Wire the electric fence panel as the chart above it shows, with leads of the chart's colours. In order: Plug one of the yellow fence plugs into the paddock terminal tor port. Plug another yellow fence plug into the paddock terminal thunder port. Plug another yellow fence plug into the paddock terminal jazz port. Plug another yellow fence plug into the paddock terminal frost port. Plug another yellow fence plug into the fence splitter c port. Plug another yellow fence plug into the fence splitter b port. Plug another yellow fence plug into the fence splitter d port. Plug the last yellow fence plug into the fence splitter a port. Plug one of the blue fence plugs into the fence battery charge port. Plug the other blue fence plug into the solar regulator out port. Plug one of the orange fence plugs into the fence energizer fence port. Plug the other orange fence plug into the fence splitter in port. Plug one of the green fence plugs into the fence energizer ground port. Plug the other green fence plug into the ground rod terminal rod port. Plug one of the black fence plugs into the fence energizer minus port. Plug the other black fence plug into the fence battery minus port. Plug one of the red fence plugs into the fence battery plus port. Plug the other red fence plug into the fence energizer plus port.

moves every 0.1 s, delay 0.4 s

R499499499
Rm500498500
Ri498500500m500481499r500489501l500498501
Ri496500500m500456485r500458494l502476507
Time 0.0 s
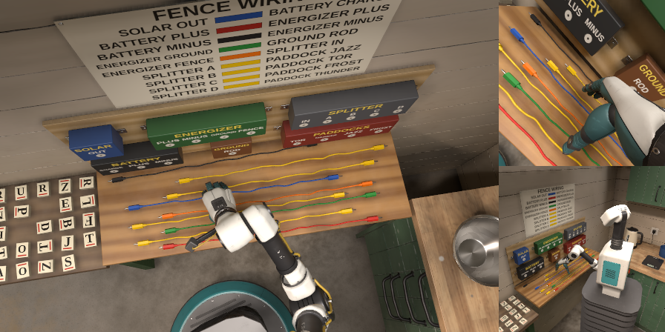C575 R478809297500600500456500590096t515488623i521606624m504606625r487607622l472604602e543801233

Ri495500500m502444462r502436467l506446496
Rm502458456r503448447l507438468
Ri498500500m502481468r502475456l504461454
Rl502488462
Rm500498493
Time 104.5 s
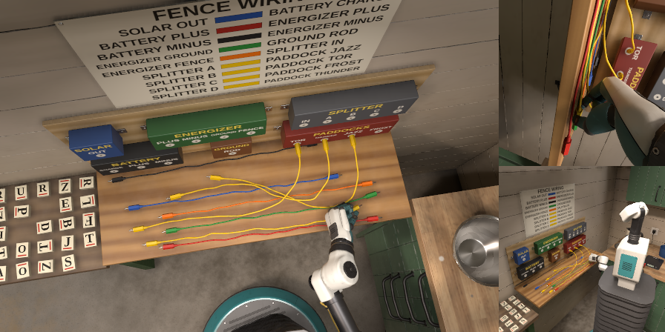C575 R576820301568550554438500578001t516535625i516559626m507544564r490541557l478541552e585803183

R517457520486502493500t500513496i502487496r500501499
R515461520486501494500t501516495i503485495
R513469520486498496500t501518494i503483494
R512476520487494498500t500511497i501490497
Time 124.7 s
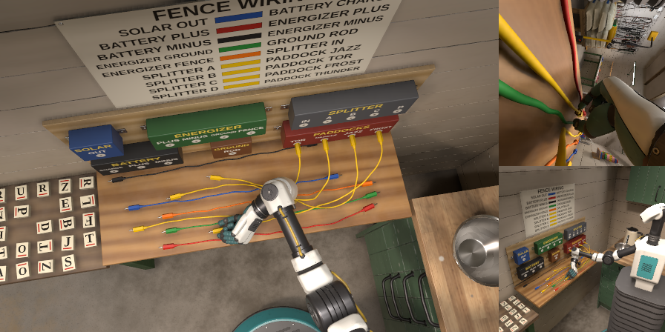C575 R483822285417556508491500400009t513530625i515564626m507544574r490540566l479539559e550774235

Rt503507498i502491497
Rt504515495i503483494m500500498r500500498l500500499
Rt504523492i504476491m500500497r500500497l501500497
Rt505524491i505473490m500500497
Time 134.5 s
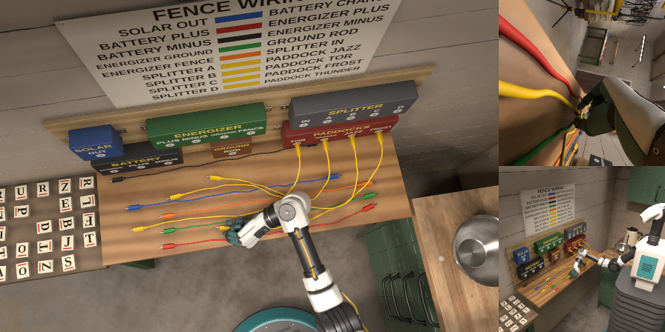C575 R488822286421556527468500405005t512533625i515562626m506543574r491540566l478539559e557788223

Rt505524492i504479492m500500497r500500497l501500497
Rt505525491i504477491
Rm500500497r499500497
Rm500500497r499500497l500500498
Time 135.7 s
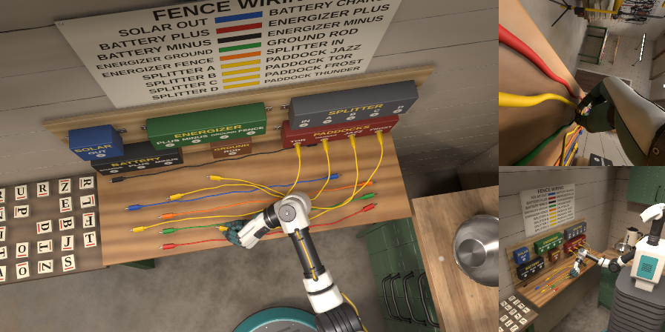C575 R488822285423556530463499407000t512538625i515561626m507544567r490540559l479540553e558790221

R499500495500512500500t503512496i502489496m500500499
Rt499500500i500499500m500500501r500500501l500500501
Rt500498500i500502500r500499501l500499501
Rt500496500i499504500
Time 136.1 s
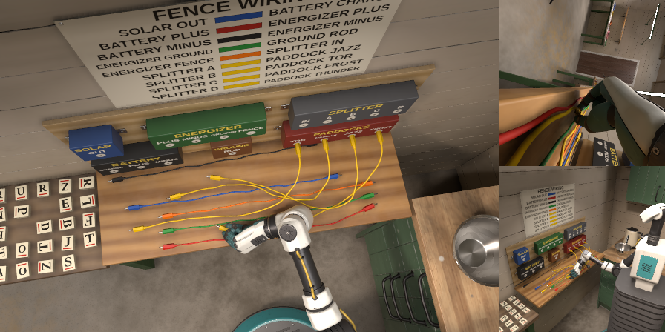C575 R488822284431556546444499417000t512538625i515561626m507544564r490541557l479540552e557796210

Rt502491499i500507499m500500502r500500502l500500501
Rt503492499r500500504l500500502
R499499499t503495499m500500502r500499504l501499505
Rt502500500i500504500m500498505r500498503
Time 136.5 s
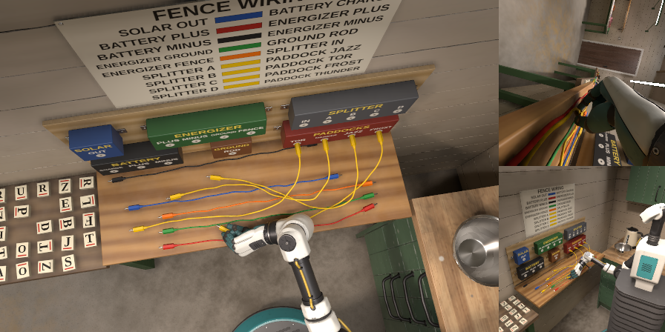C575 R488822284433556549440499420004t511535625i515563626m507544565r490541558l478540553e557797207

Rr500499503l501499504
Ri500498500m499500506r500501504l500500503
hold
hold
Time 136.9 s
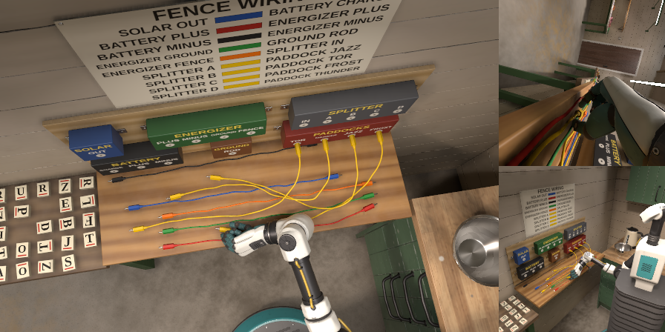C575 R488822284434556549440499420013t514528624i515568625m507544568r490540562l479539557e557797207

Ri500496500
R499499499501500501500t501506499r500500499l500500499
R498499500503501504500t501510497i501492498m500500497r500500497l500500497
R499501500504501505500i501492498l501500497
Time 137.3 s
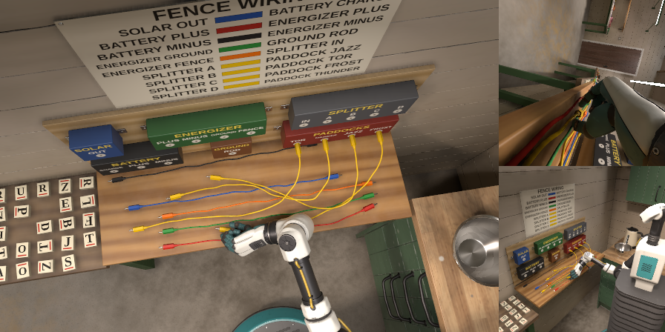C575 R488822284434556549440500420012t514528625i515567625m506543574r490540566l479539560e557797207

R499504500t501504499i501497499m500500497r500500497
R499504500t501504500i501496499m500500497r500500497l501501498
Rt501507499i501492498m500500497l500500498
R499504500t502510497i502489497m500500497r500500497l500500498
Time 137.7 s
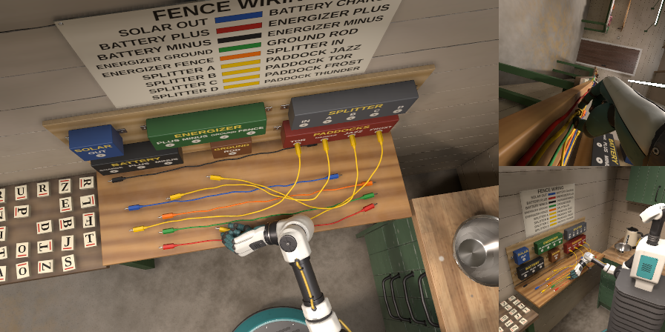C575 R487822284432552551440499420004t515534623i515563625m506544572r490540564l479539557e558798206

Rt502512496i502487496m500500497r499500497l500500498
Rt503514495i503486495m500500497l500501498
Rt503515495i503484495m500500497r500501497l500501498
Rm500500497r500501498l500501498
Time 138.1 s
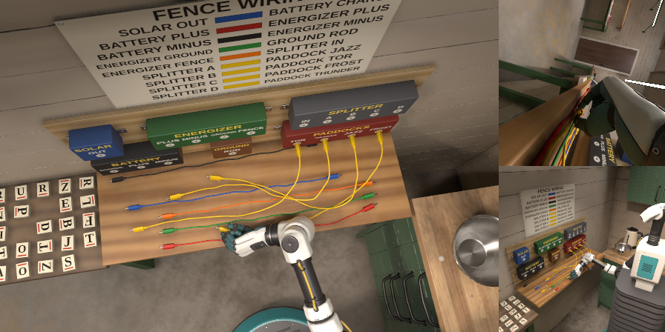C575 R487823284431550552440499420003t514535623i515563624m506544568r491540561l479540555e558798206

Rm500501498r500501498l500501498
Ri503483495m500501498r500501499
hold
hold
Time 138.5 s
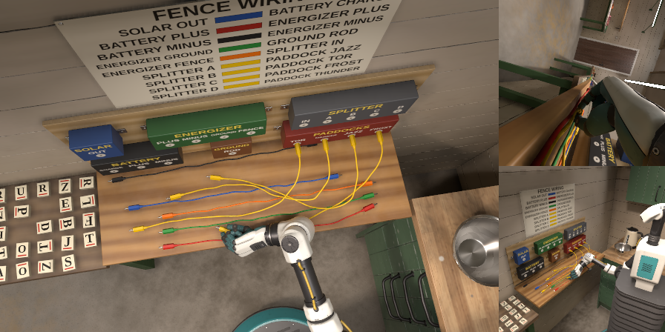C575 R487823284431550552440499420002t515537623i515563624m506544565r490541557l478541552e558798206

Rt503515495i503482494r499501499
hold
hold
hold
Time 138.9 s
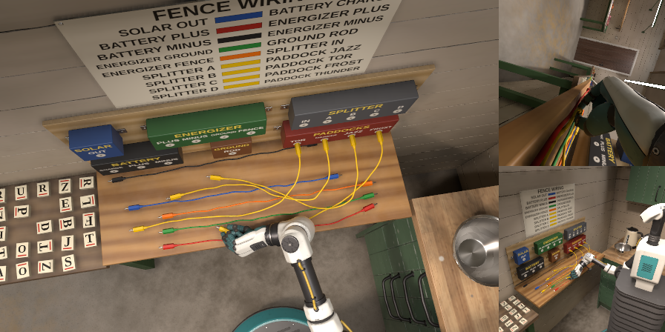C575 R487822284431550552440499420002t515537623i515563625m506545563r490542556l478541551e558798206

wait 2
R499501500
R499499500
R499496500
R499494500
Rt501513496i502485495r500501500
R500496499t499507498i501492497
Rt498504499i501493498
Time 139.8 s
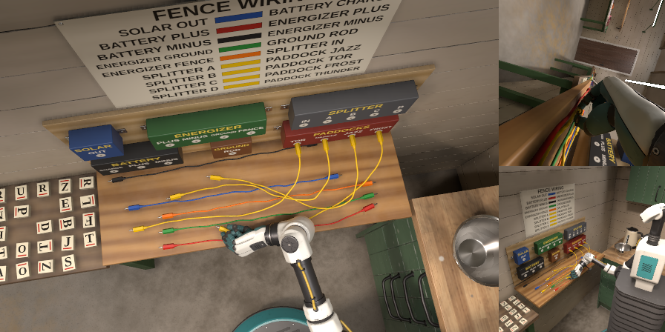C575 R487822284431551552440499420002t515537623i515562625m506545563r490542556l478541551e558798206

hold
Ri501493498
Rt499507498
hold
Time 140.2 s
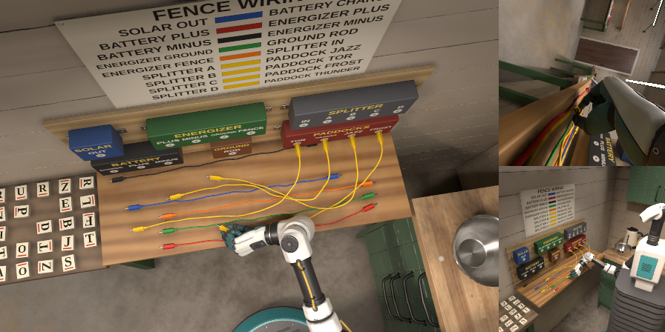C575 R487821285431551552440499420002t516536624i515562625m506545563r490543556l478541551e558798206

hold
R499501499
R499503499t500505499i501494499
Rt500502500i500498500
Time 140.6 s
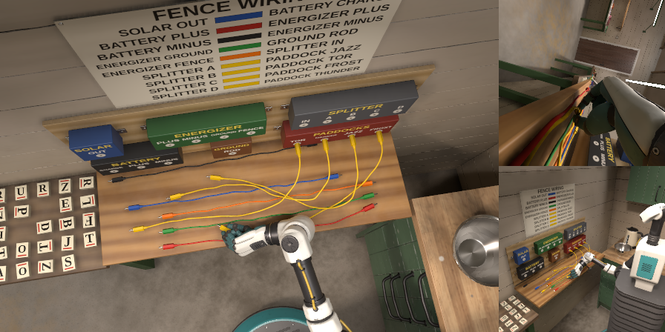C575 R487821285431551552440499420002t515536624i515562625m506545563r490543556l478541551e558798206

Rt500499500i500501500
Rt500498500i500502500
hold
hold
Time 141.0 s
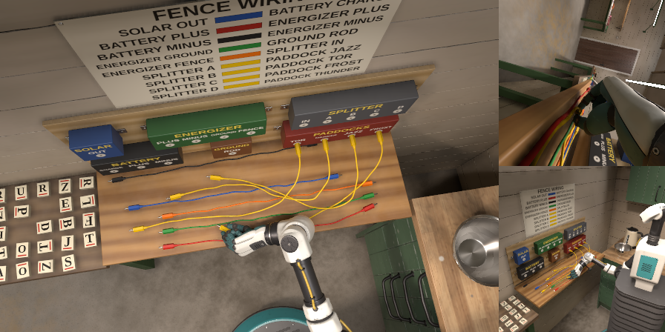C575 R487822285431551552440499420002t515536624i515562625m506545562r490543556l478541551e558798206

hold
R499499498502500502500
R499500497504500504500
R500503497
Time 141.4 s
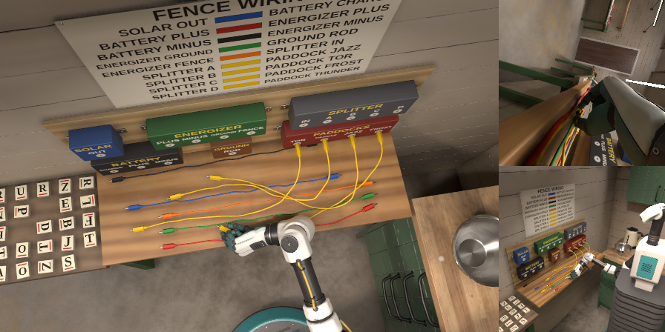C575 R487822285431551552440499420005t514534624i515564625m506545563r490543556l478541551e558798206

R500504498501500502500t501500500
R499504498
hold
hold
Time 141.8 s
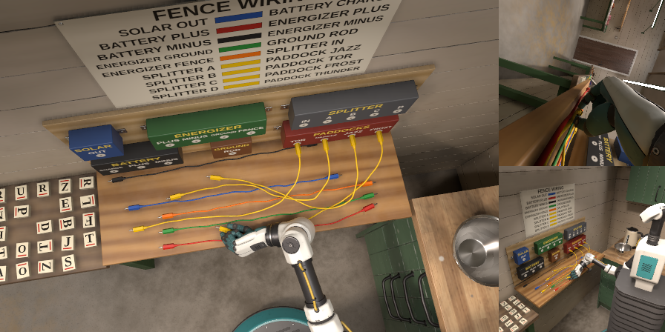C575 R487823284430547553440500420006t514534624i515564625m506545563r490543556l478541551e559799205

Rt501504500i500496500m500499512r500497510l501498509
hold
Rt501502500
Rt501503499l500500502
Rt502510497i502490497m500500498r500500499l500500498
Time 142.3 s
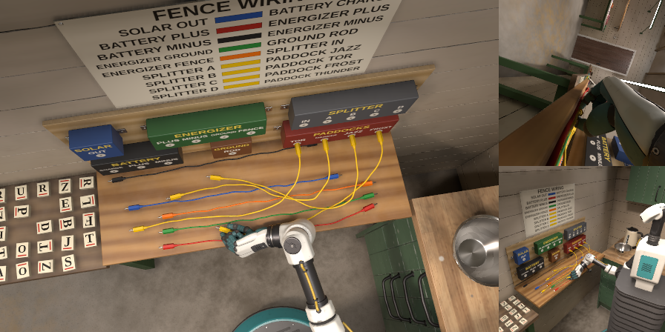C575 R487823284429545554440499420005t514534624i515564625m506544565r490542558l478541553e560799205

Rt503518494i503483494m500500497r500500497
Rt503519493i504481493m500500497l501500497
Ri503480492m500500497r500500497l501501497
Rt502516494m500500497r500500497
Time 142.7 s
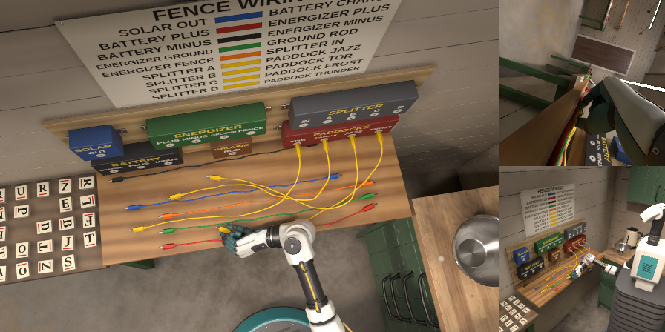C575 R487823284429545553440499420003t514536624i515562626m506544574r490540566l478539559e560799205

Rm500500497l501501498
Rm500500497r500500497l500500498
R500503500
R500501500m500500497r500501497l500500498
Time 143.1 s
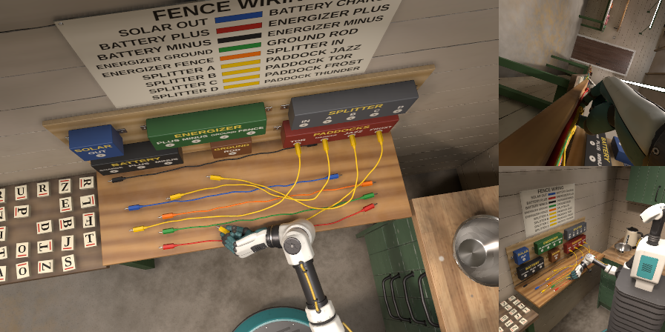C575 R487823284428545553440499420000t515539623i515562625m506544570r490540562l479540556e560799205

R500499500
R500496500m500500497r500501498l500501498
R500494500500500499500
R499494499t501510496i503486495m500501498r500501498
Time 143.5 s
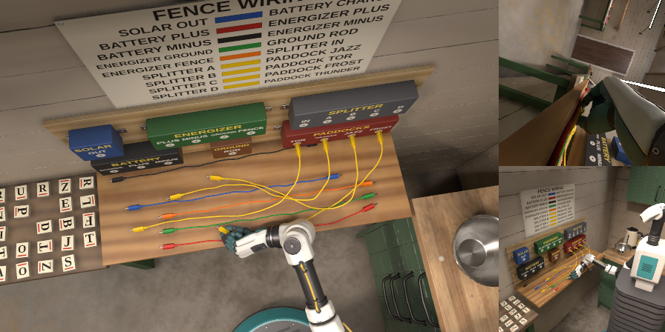C575 R487823284429545553440499420000t515539623i515562625m507544567r490540559l478540554e560799205

Rt500505498i502491497m500501498l500501499
Rr500501499
Rt500507498r500502499
Ri501492498
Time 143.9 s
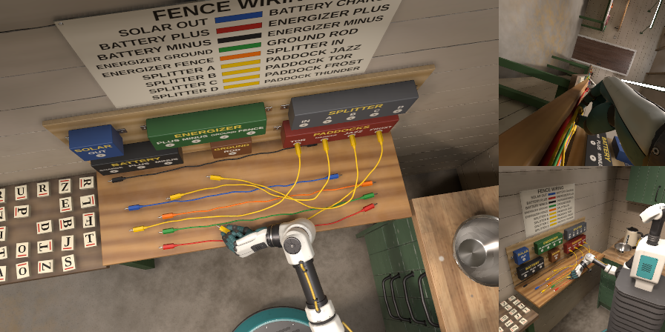C575 R487822284429546553440499420000t515538624i515561625m507544564r490541557l478541552e559799205

hold
hold
R505488504
R510476510
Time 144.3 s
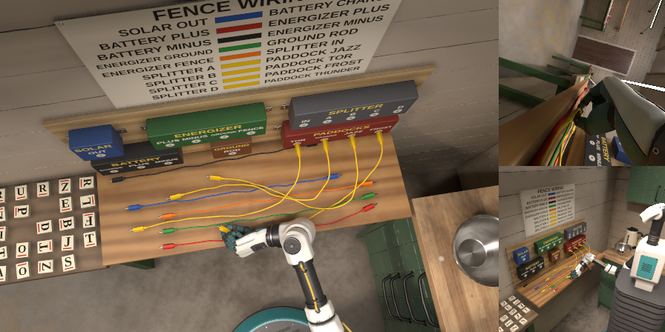C575 R487821284429546553440499420002t515536624i516561625m507545562r490543556l478542551e559799205

R514467517500500499500
R516463521499500498500
R516459526498500497500
R517456529498501496500
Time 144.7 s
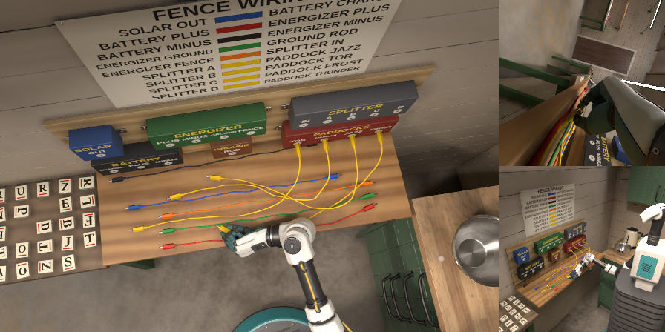C575 R489817286429546553440499420001t515537624i516561625m507545562r490543555l478542551e561799207

R517455530498501496500
R518454530498501496500
R519455529498502496500
R522455529498503497500
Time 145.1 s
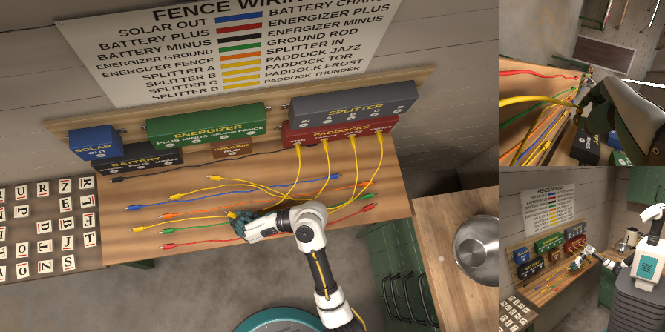C575 R496801297431550552439500420001t515537624i516561625m507545562r490543555l478542551e564793220

R526457526497504498500
R530460522497506499500
R535462518497508501500
R539464515497510502500
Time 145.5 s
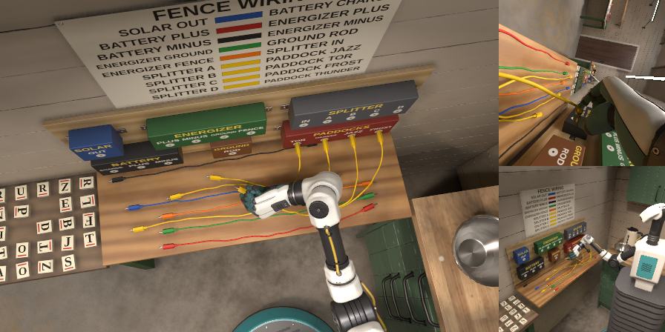C575 R503785309435555552438501422001t515537624i516561625m507545562r490543555l478542551e568782235

R543465512496511503500
R545466510496512504500
R546467510496512504500
R545468510497512504500
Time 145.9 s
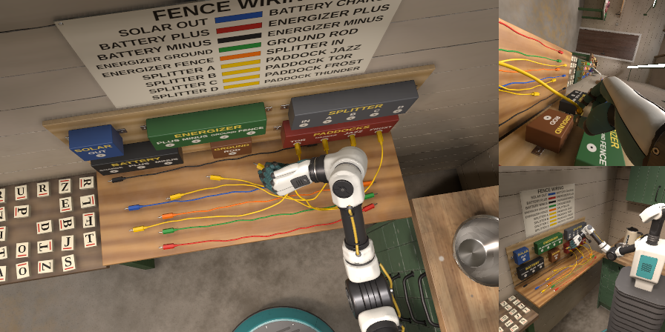C575 R519768320441558556429497430001t515537624i516561625m507545562r490543555l478542551e578774243

R544469510497513504500
R545470509497513504500
R544475508498513504500
R542483507499514503500
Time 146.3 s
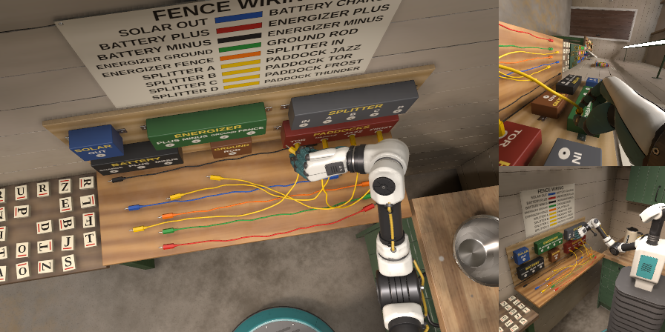C575 R536756325448559562420490441001t515537624i516561625m507545562r490543555l478542551e595768246

R539496506501515502500
R535507504503516502500
R532518503505517501500i501490497
R531525502507518500500t500507498i501491497
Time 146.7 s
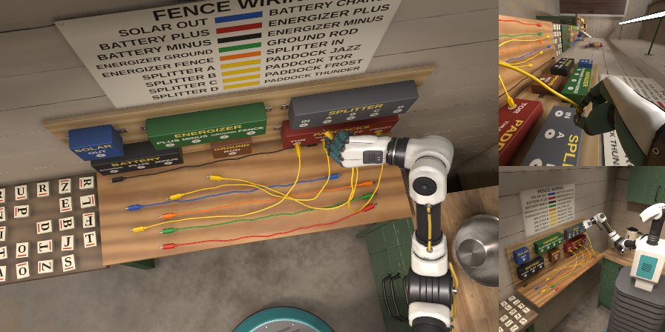C575 R555745330457559568411483458001t515537624i516561625m507545562r490543555l478542551e610763245

R529529501507518500500
R525530502507517500500
R517525510506512500500
R509518517504508499500t500508498i502491497
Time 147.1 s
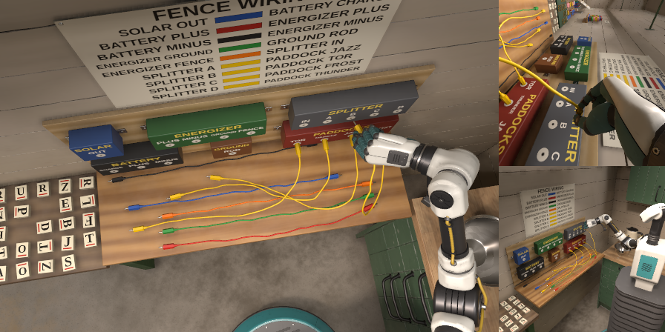C575 R573751334476553581403482483001t515537624i516561625m507545562r490543555l478542551e626766234

R502509514i501492498
Ri501491497
hold
Rt499507498
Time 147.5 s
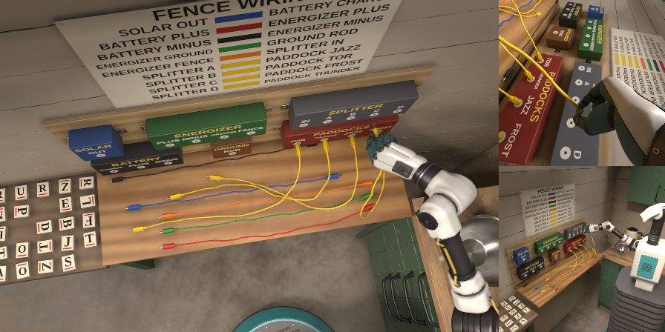C575 R582761337491547588402483499001t515536624i516561625m507545562r490543555l478542551e629771226

hold
hold
hold
R498498502498502500500
